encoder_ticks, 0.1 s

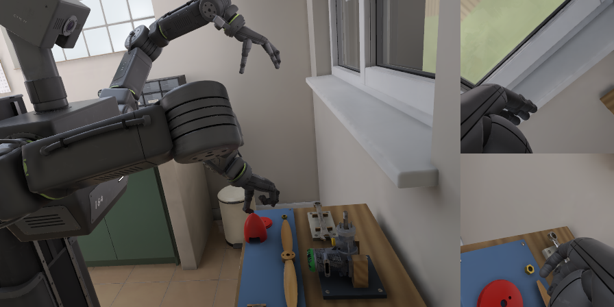R joints 102 2 -116 106 53 -61 98, 440 118 48, 0 -1 -100, 92 40 -1, 32, tips 13 8 97, 13 70 96, 5 37 62, -8 34 55, -18 33 50. L joints -9 127 33 104 111 -67 34, 480 307 386, 0 0 -100, -100 0 0, 81, tips 13 10 103, 18 -89 104, 3 -90 105, -11 -90 102, -24 -88 86. Torso joints 681. Base. Camera 450 -599 448, -9 94 -31, 99 5 -15
3203,2065,725,3256,2646,1358,3161,32,13,8,97,13,70,96,5,37,62,-8,34,55,-18,33,50,1946,3493,2427,3231,3313,1284,2433,81,13,10,103,18,-89,104,3,-90,105,-11,-90,102,-24,-88,86,681,0,0,2048

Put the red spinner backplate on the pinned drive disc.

3199,2062,726,3255,2640,1359,3165,38,13,5,94,13,74,96,5,37,63,-8,34,56,-18,33,51,1945,3493,2427,3231,3314,1285,2433,81,13,10,103,18,-89,104,3,-90,105,-11,-90,102,-24,-88,86,681,0,0,2048
